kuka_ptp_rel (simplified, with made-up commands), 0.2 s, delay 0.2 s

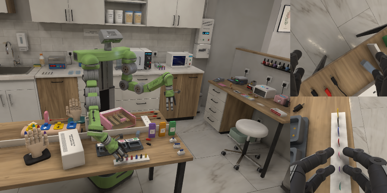R joints 29 50 28 14 76 -113 41, 685 -352 57, 29 56 -78, 87 -50 -4, 14, tips 19 -15 147, 18 15 147, -18 15 147, -18 -15 147. L joints 12 -12 91 49 123 147 -132, 542 283 141, 27 2 -96, 45 -89 10, 126, tips 18 74 147, 18 -74 147, -18 -74 147, -18 74 147. Torso joints 623. Base. Camera 1427 -959 836, -64 66 -38, 70 71 5

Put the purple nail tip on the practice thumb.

R: GRIP(5.8)
R: SET_thumb({thumb_x 0.0, thumb_y 5.3, thumb_z -0.7})
R: SET_index({index_x 0.0, index_y -4.9, index_z 0.0})
R: SET_middle({middle_x 0.0, middle_y -4.9, middle_z 0.0})
R: SET_ring({ring_x 0.0, ring_y 5.9, ring_z 0.0})
L: PTP_REL {A1 -0.01, A2 -0.04, A3 -0.05, A4 0.06, A5 0.03, A6 -0.04, A7 0.04}
